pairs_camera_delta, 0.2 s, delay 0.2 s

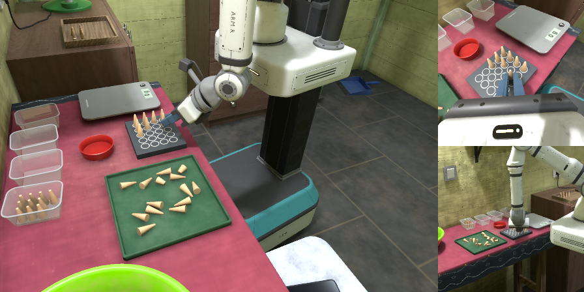R -133 -68 816, -73 33 60, 35 -57 74, 10. Base. Camera 506, 4 -78 -62

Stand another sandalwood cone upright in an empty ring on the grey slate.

position x=-22 y=+3 z=+13 rotation rx=+1.3 ry=+0.5 rz=-0.2 grip=-2 | base forward=+0 left=+0 turn_left=+0.0
